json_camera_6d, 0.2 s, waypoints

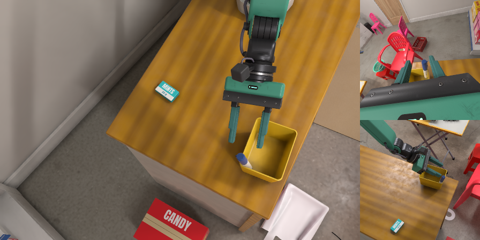R 134 39 675, -12 98 18, -93 -18 31, 46. Camera 830, -10 -37 -92
{"arm": {"position": [0.134, 0.039, 0.675], "rotation": [-0.339, 0.132, -0.932, -0.933, -0.175, 0.314], "gripper": 0.046}}

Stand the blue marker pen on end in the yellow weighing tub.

{"arm": {"position": [0.139, -0.012, 0.638], "rotation": [-0.354, 0.340, -0.871, -0.932, -0.199, 0.302], "gripper": 0.046}}
